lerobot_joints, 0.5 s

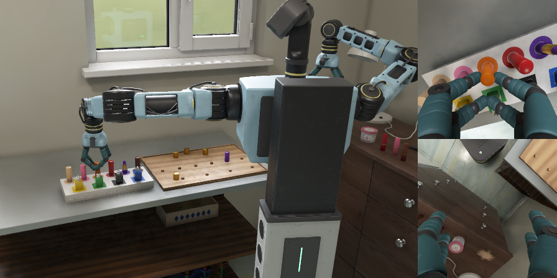R joints 121 57 -95 106 112 -105 -4, 422 -240 1121, 0 0 -100, 57 82 0, 112, tips 19 -66 131, 19 66 131, -19 66 131, -19 -66 131. L joints 80 106 -97 89 93 -73 70, 297 621 865, 1 1 -100, -5 -100 -1, 12, tips 19 14 129, 19 -14 130, -19 -5 126, -19 5 126. Torso joints 679. Base. Camera -1201 407 1552, 92 -12 -36, -11 -99 3
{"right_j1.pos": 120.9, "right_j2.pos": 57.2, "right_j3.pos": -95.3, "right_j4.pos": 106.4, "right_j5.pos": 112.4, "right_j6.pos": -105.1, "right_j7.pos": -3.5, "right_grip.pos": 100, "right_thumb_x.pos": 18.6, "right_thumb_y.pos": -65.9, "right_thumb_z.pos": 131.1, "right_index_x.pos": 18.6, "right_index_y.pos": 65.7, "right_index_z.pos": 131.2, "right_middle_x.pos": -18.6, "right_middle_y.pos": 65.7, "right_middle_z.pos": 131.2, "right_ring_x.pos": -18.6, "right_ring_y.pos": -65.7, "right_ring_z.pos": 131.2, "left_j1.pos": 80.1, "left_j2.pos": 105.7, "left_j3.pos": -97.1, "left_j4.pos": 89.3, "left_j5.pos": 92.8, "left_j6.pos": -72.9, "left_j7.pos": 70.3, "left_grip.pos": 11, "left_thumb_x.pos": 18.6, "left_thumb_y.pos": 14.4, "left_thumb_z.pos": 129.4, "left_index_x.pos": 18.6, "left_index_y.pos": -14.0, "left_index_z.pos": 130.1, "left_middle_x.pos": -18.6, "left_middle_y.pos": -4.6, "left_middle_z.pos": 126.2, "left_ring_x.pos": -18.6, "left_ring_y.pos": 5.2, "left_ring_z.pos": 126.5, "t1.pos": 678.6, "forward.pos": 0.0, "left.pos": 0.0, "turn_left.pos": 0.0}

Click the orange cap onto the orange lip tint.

{"right_j1.pos": 120.9, "right_j2.pos": 57.2, "right_j3.pos": -95.3, "right_j4.pos": 106.4, "right_j5.pos": 112.4, "right_j6.pos": -105.1, "right_j7.pos": -3.5, "right_grip.pos": 100, "right_thumb_x.pos": 18.6, "right_thumb_y.pos": -65.8, "right_thumb_z.pos": 131.2, "right_index_x.pos": 18.6, "right_index_y.pos": 65.7, "right_index_z.pos": 131.2, "right_middle_x.pos": -18.6, "right_middle_y.pos": 65.7, "right_middle_z.pos": 131.2, "right_ring_x.pos": -18.6, "right_ring_y.pos": -65.7, "right_ring_z.pos": 131.2, "left_j1.pos": 80.0, "left_j2.pos": 105.7, "left_j3.pos": -97.3, "left_j4.pos": 89.1, "left_j5.pos": 92.9, "left_j6.pos": -72.8, "left_j7.pos": 70.0, "left_grip.pos": 19, "left_thumb_x.pos": 18.6, "left_thumb_y.pos": 19.7, "left_thumb_z.pos": 129.8, "left_index_x.pos": 18.6, "left_index_y.pos": -19.9, "left_index_z.pos": 130.2, "left_middle_x.pos": -18.6, "left_middle_y.pos": -11.6, "left_middle_z.pos": 126.8, "left_ring_x.pos": -18.6, "left_ring_y.pos": 12.3, "left_ring_z.pos": 127.1, "t1.pos": 678.5, "forward.pos": -0.1, "left.pos": 0.0, "turn_left.pos": 0.0}
